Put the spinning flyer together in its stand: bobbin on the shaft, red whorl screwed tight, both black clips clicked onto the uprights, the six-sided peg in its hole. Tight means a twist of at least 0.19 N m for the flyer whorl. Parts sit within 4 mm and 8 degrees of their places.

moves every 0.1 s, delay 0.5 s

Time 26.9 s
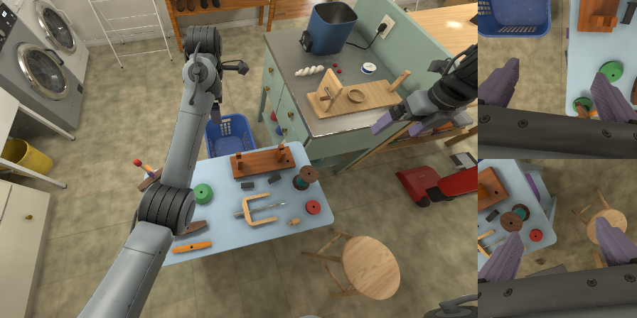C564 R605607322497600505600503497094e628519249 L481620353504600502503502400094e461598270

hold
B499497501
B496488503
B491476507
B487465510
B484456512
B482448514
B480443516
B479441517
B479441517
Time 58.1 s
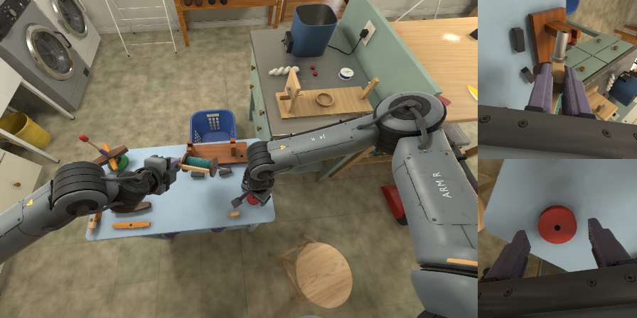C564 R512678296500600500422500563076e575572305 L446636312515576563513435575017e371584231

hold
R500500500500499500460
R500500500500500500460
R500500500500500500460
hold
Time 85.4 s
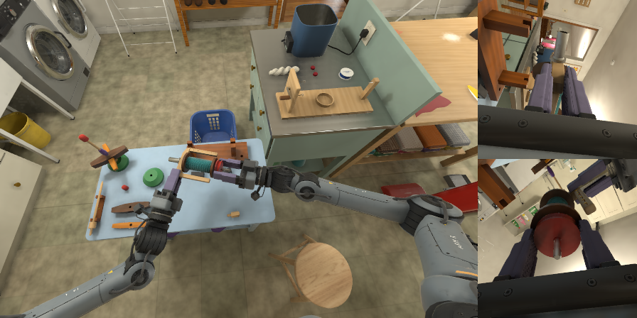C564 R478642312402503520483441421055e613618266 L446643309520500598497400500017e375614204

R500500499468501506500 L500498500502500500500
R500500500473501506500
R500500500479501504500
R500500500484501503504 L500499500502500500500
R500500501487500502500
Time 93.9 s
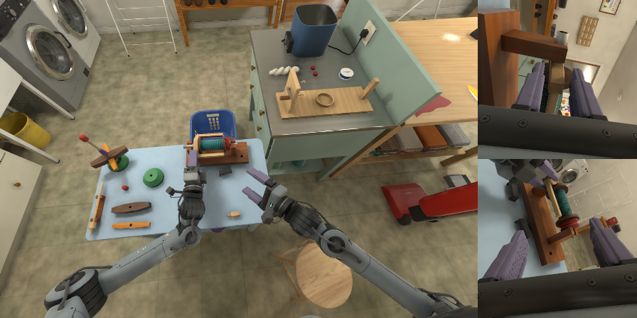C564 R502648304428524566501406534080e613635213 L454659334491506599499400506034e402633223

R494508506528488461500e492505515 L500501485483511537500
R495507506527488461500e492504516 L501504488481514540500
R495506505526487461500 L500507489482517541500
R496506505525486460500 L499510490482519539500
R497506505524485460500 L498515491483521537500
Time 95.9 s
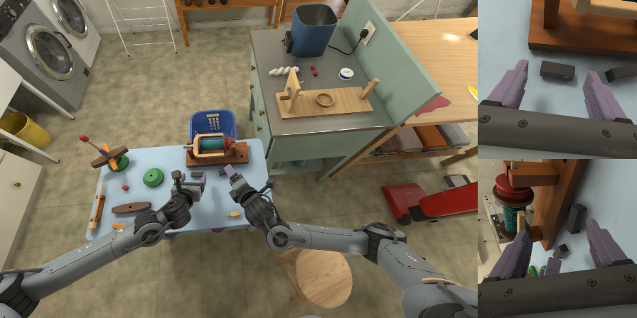C564 R490665316463555574559576473072e594636259 L453672315501565576600501498072e380610225

R494507503505485479500
R497504501502492489500
R498502499501497495500
hold
hold
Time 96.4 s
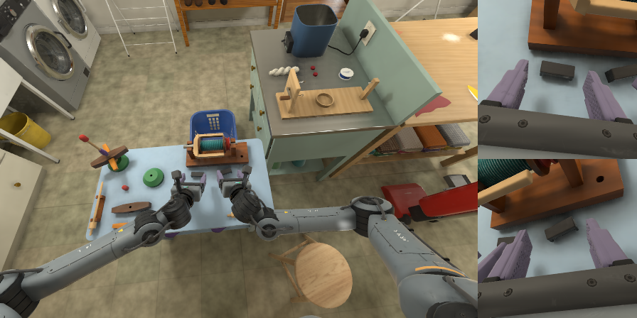C564 R486671319472562573596516522072e586628275 L453672315501565576600501498072e380610225

R501500500
hold
R500502501
R499505503
R498510506
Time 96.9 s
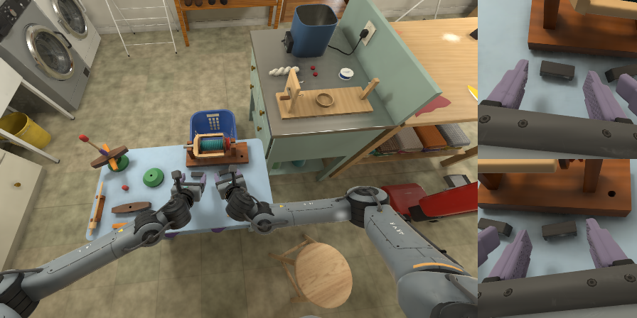C564 R484672319474563573594500533072e584626277 L453672315501565576600501498072e380610225

R497514509
R497516510499500500500
R497515509
R497511506
R498506504
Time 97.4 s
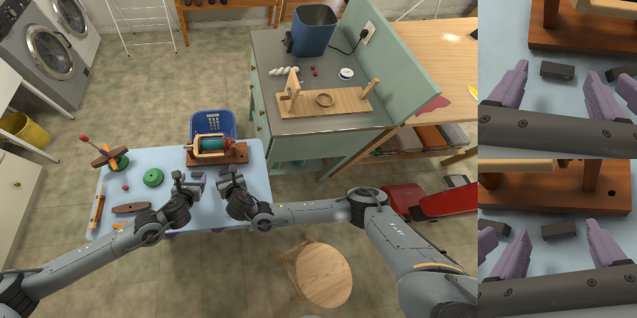C564 R484674320475564573594500533072e584628275 L453672315501565576600501498072e380610225

hold
hold
R500500500500500500460
R500500500500500500460
R500500500500500500460
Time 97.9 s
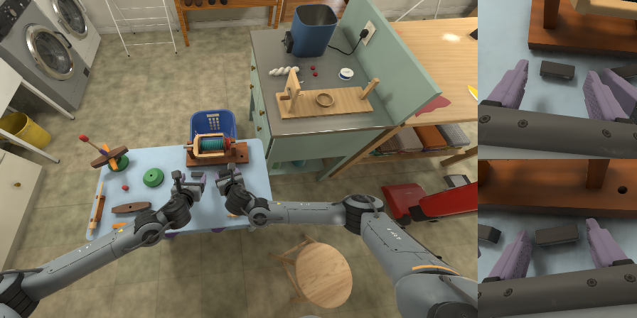C564 R482681325475564572594500533072e582631272 L453672315501565576600501498072e380610225

R500500500500500500460
R500500500500500500460
R500500500500500500490
R500500500500500500490
R500500500500500500490
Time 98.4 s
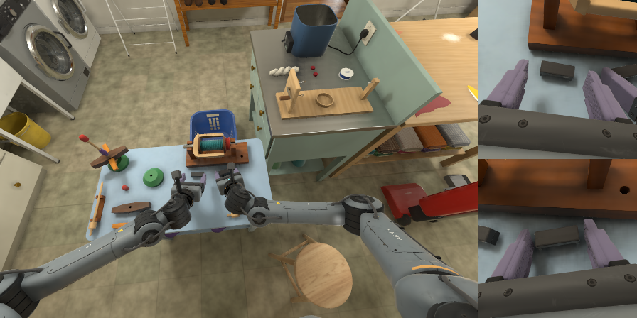C564 R482682325475564572594500533053e582631272 L453672315501565576600501498072e380610225

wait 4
R500496500
R500491500
R502482500500499500500
R505475500500497500500
R510471500500493500500
R515472498499489500500
R518475498499487500500
R518479500500486501500
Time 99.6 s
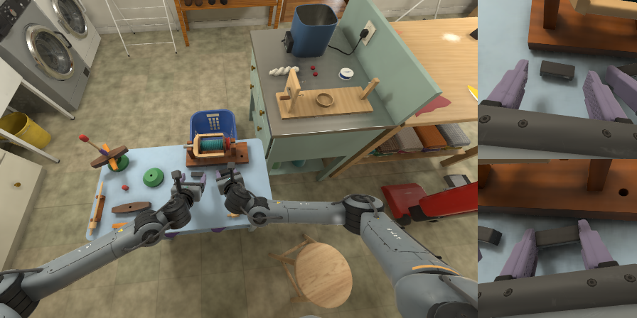C564 R482679325474564572594500533053e584630273 L453672315501565576600501498072e380610225

R515481503500485501500
R514483504500484500500e517498488
R511483508500481499500
R509483511499478499500
R506481518499473499500
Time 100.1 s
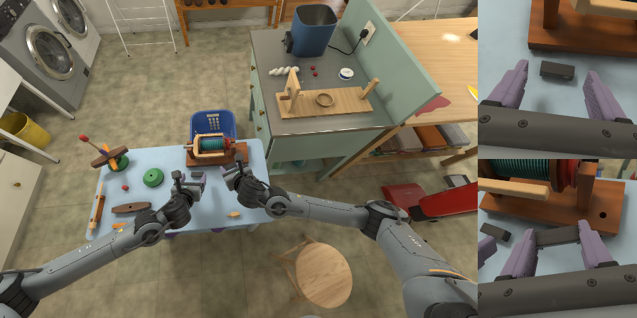C564 R489664324462565566587500549053e599630264 L453672315501565576600501498072e380610225

R502483522499469499500
R496486527499467499500
R490491529499466499500
R487498526499469499500
R488504522499474500500
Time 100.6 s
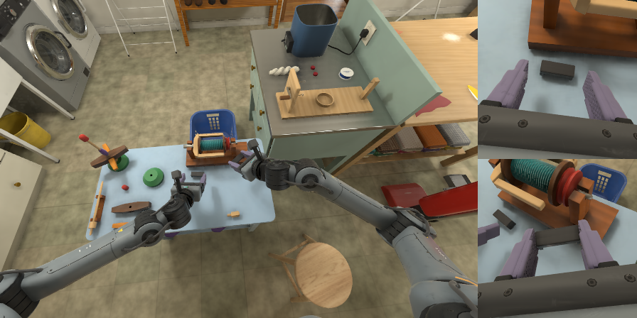C564 R496654329441565549564500577053e606624266 L453672315501565576600501498072e380610225

R491509515500482500500
R495510509500489500500
R498509504500495499500
R499506502
R500504500
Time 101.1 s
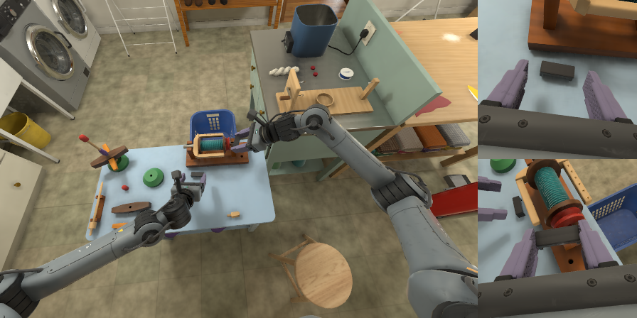C564 R492650343425566507510501600053e593610287 L453672315501565576600501498072e380610225

hold
R500500500
hold
L500501500
R499501500501499501500 L500502502
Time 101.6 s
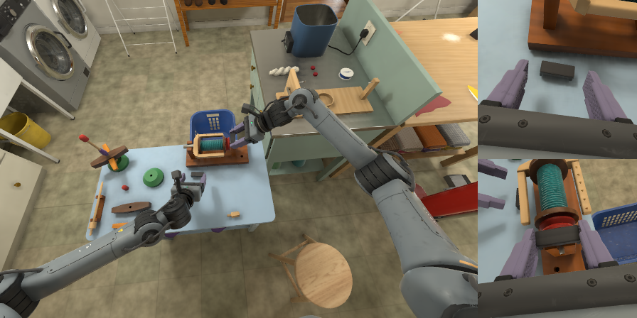C564 R490654346425567495495501600053e587608291 L453672315501565576600501498072e380610225

R499501499501498502500 L501505504
R500502499 L501509507500501500500
R500504500 L502514509
R500506500 L501516511
R500508500 L501515511
R500509500 L501511508
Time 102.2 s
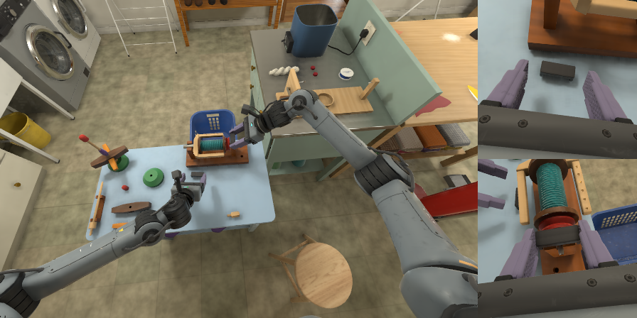C564 R490654346425565495494500600053e587608291 L453673316501565576600501498072e381611226

R500509500501500500500 L500507504500500499460
R500513500 L500503502500500499460
R500516500500500499500 L500501500500500500460
R500516500 L500500499500500500460
L499500499500500500460
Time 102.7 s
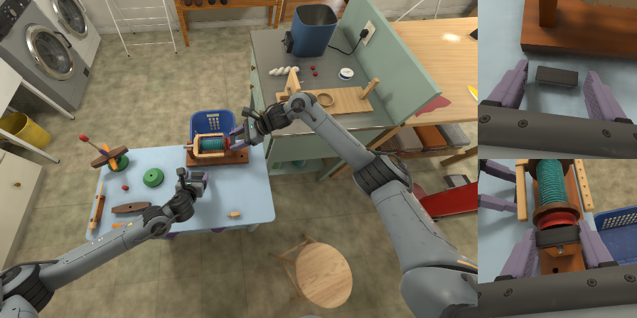C564 R490657346424565495493500600053e586609291 L454681321502565576600501497072e384614229

R500511500 L499500499500500500490
R500506500 L499500499500500500490
R499501500 L499500499500500500490
R499498500
R499497501
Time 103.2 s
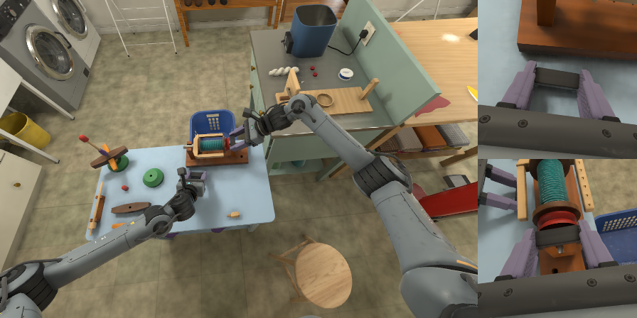C564 R490657346423564494492500600053e586609290 L454682322502564576600500497053e385614229

hold
hold
hold
hold
hold
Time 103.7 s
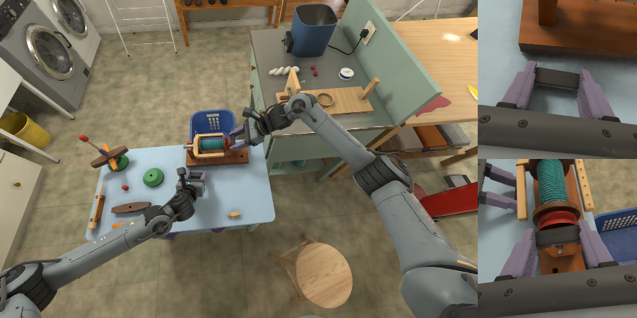C564 R493660344424565494492500600053e590612289 L457685320502564577600500497053e388618227

R500500500 L500496501
R500501500500500500515 L500490501500501500500
L500479500500503500500
R500501500 L500469499500506500500
L499460500500514500500
L500457501500523500500
L499459503500530500500
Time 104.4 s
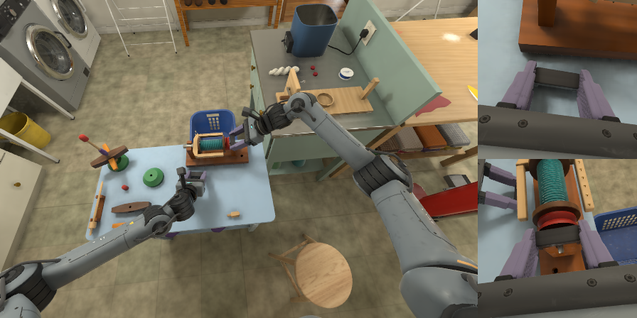C564 R490657346424564494493500600053e586608291 L454678322503564576600500496053e384613229

R501500500 L499464506500534499500e482464499
R503498501 L498470512500535499500
R505494500499501499500 L497476517499535499500
R510489498495505499500 L496483520499535499500
R514484495489510499500 L495489522500534499500
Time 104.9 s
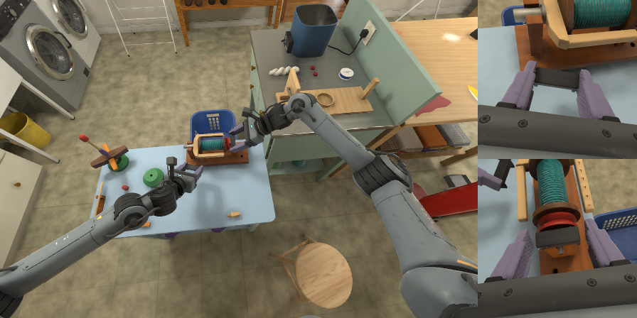C564 R490657346424565494493500600068e586608291 L454657323532564570591500458053e374601225

R517484488479517498500e518499493 L495496523500532499500
R516484482470524498474e521499491 L496501522500530499500
R514489477465529497500e524499489 L495505520500525499500
R512494473463531497500e524501487 L494509518500520500500
R510498469462531497500 L495512514500513500500
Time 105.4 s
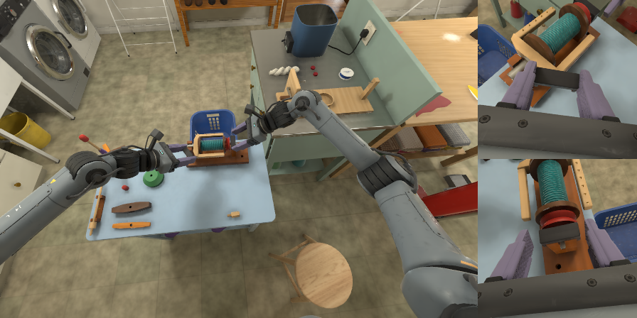C564 R494652345424565495501508600068e590608290 L452647331566563540552499415053e375588236

R508501467462532496500e520506483 L497512509500507500500
R505506463462532496500e520507482 L497511503500503501500
R503509461462532496500 L499506502
R501513460462532496500 L499503500500500500500
R500516460462532496500 L499501500
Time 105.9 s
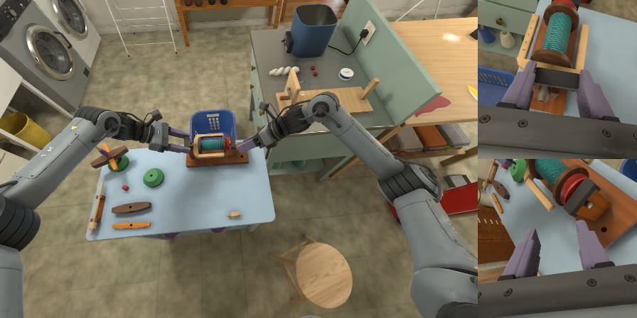C564 R502647330425566493552566554042e602609283 L449652342578562507511498401053e397580261

R498520458462532496500
R497523457462532495500
R495526457462532495500
R494528458463531495500
R494527461467528495500
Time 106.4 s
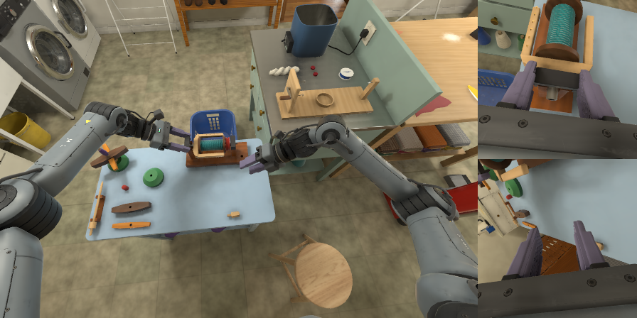C564 R503653311426566491566570473042e611616271 L449654342578563506509499400053e401580264

R494525466471525496500
R496518477480518497500
R498510487489510498500
R499504496495504499500
hold
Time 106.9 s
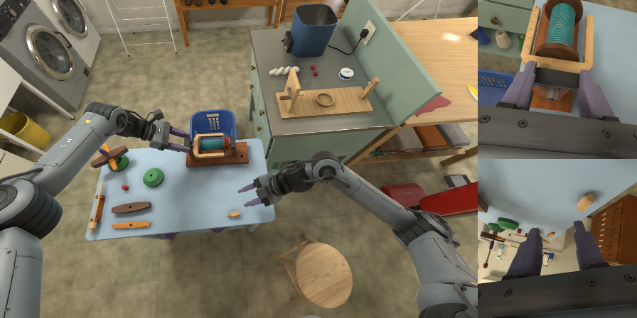C564 R503672284426567488530516406042e617629255 L451657340578563506509499400053e404584262

hold
hold
R499502500 L502501500501501501500
R497505500 L503503500501501502500
R494509499 L503503500501501502500
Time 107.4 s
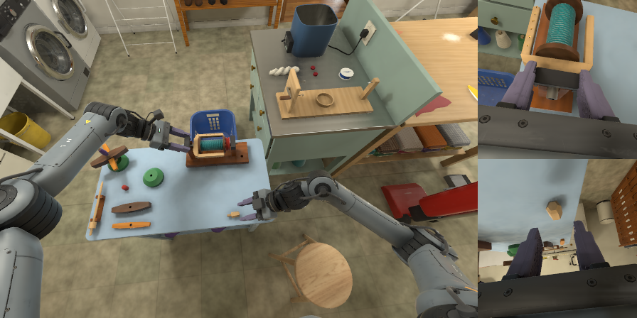C564 R499672281426567488516500401042e613629250 L448654342578563506509499400053e401580264

R491514498 L501504500
R489516498 L500506500
R490515499 L500508500
R493511500 L500509501
R496507499500500500460 L500510500
R499503500500500500460 L500514500
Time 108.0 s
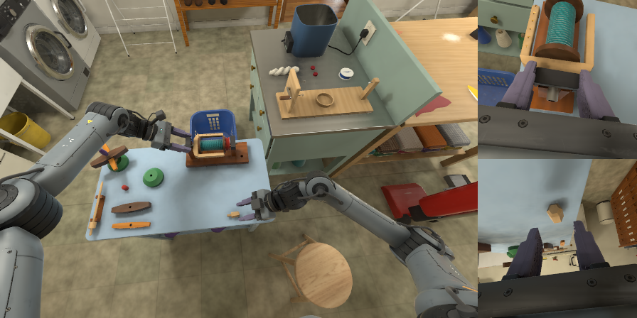C564 R497675280426567488516500401042e611631250 L449655343576564506508500400053e402580264

R501501500500500500460 L500517499
R501500500500500500462 L500518499
L500516500
L500512500500499503500
L500506500
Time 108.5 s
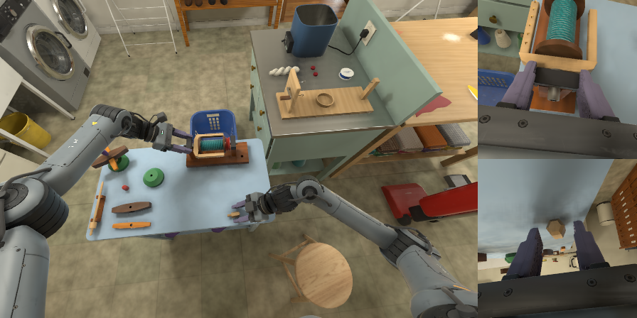C564 R493682280426567488516500401038e607633249 L449657343578563505507500400053e403582265

L500502500
L500498500
hold
L500497501
L500498501
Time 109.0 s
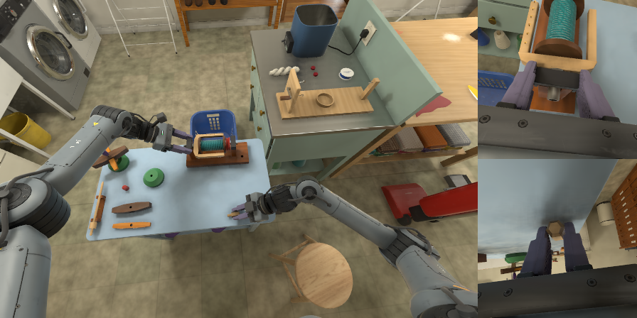C564 R493682280426566488516500401020e607634249 L449657343577563505507500400053e403582265

hold
hold
R500495500 L499501501
R500489501501500500500 L499502501500499500515
R501480504504498500500
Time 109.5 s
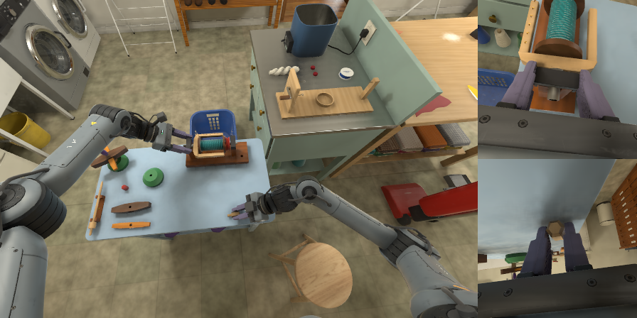C564 R496685278426567488517500401020e611637248 L452660340577564506508500400053e406585262

R503471508509495500500
R506469517521490500500
R508471526532485499500
R509478533540481497500 L500501500500500501500
R509483537544479494500
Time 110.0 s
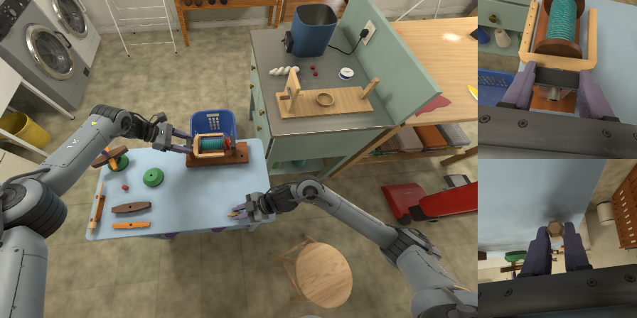C564 R496682278427567488517501401020e611636250 L452661340577563506508500400053e406585262

R509489539544478490500 L498498500
R509494540543477487500 L495494498
R507499542541476483500 L489487494
R506503543540476479500 L482480489500500500512
R504505545538475476500 L475474480
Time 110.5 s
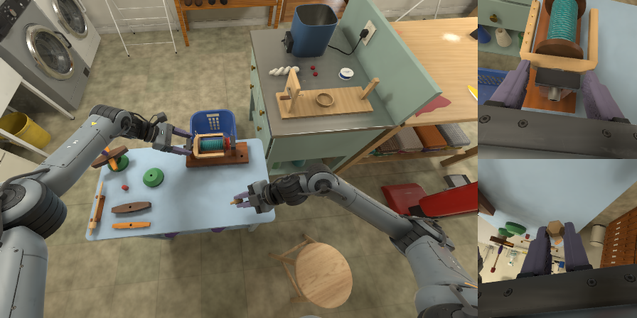C564 R497663293429570507541550424020e613625258 L449657343576564506508500400068e402582265

R503508546535475473500 L472471471
R500511546531475471500 L474472469
R499512544527477471500 L477476471
R499513535520482477500 L484484479
R499514523512488484500 L492491488
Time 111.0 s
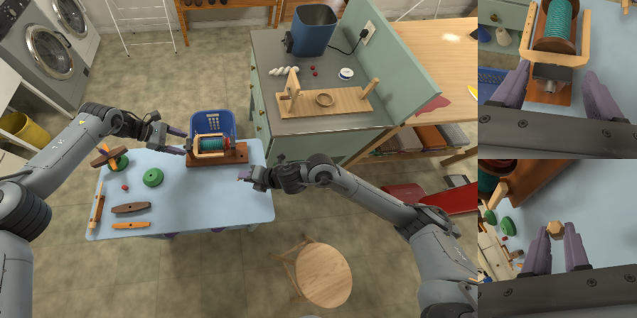C564 R504666314442573535579562501020e615624265 L446654337576564506508500400068e395580256

R500511512506494492500 L498496495
R500506504502498497500 L499499499
hold
hold
R500500500
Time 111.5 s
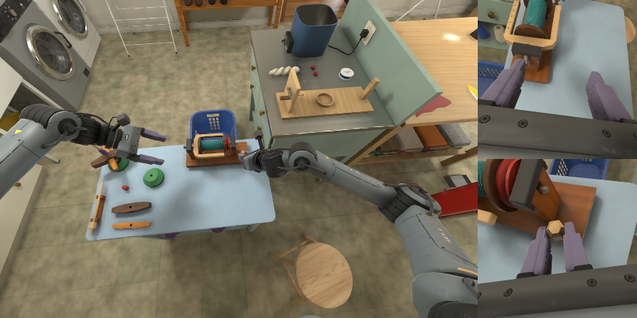C564 R501668338460576552584507554020e602617277 L432638325576564506508500400080e378571245

hold
R500501500
R500502500501500501500
R500502500502499501500
R500503500
R500504500
R499505500
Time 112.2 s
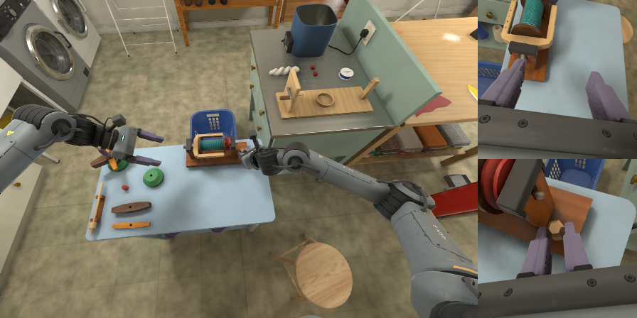C564 R501670340462576553582501557020e601617277 L431637324576564506508500400080e378570245

R500506500
R500507500
R500507500
R500506500
R500505500
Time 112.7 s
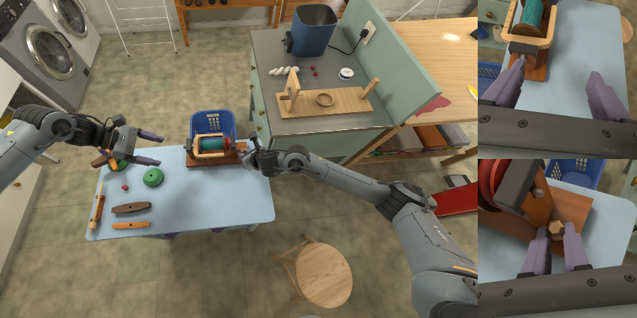C564 R501672341461574554582501558020e602618277 L431637324576564506508500400080e378571245

hold
hold
R500502499500500500510
R500502499500500500508
hold
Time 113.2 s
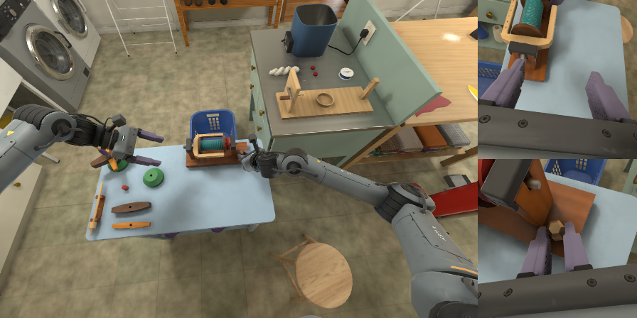C564 R504679339461574554581501558020e605622275 L434641322576564506508500400080e381574242

hold
R500500500
R501497499
R504494496
R509486490
R515478483500500500540
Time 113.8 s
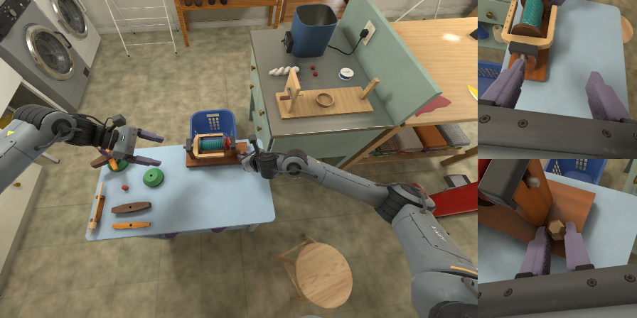C564 R501676340461574554582501558028e602618276 L431637324576564506508500400080e378571245

R524472476500500500540
R531469471500500500540
R533470471500500500540
R530475474499500500539
R521483481
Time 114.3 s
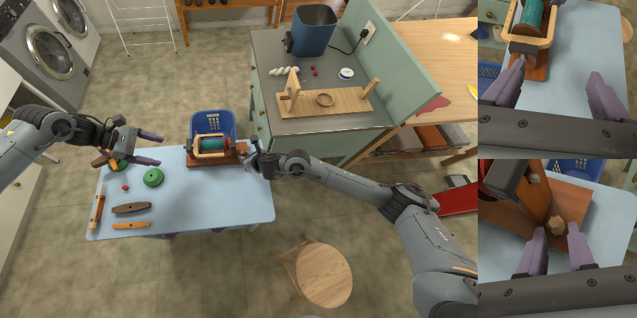C564 R506675335461574554581501558028e610620273 L434641322576564506508500400080e381574242

R512491489
R505497495
hold
hold
hold
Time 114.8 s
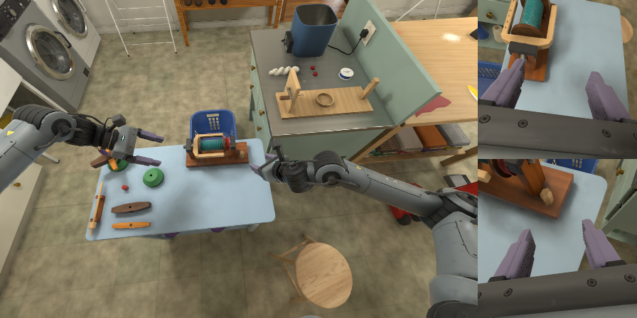C564 R522660321461574554581501558077e627609267 L434641322576564506508500400080e381574242

hold
hold
hold
hold
hold
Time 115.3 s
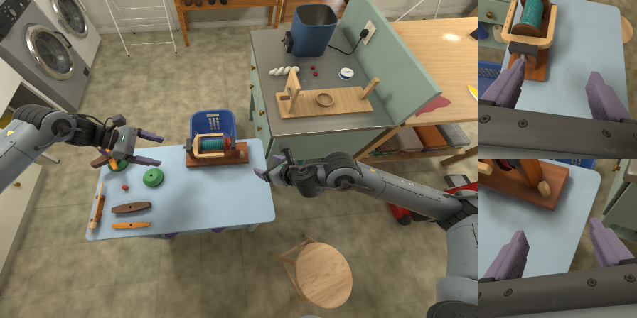C564 R524659319461575554581501558080e628607266 L434641322576564506508500400080e381574242

hold
hold
hold
hold
hold
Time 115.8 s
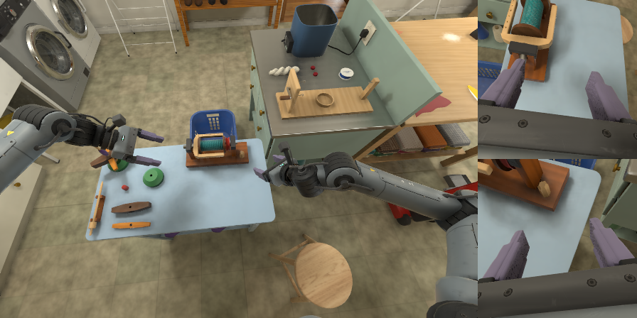C564 R521655321461575554582501558080e625604267 L431637324576564506508500400080e378571245

done
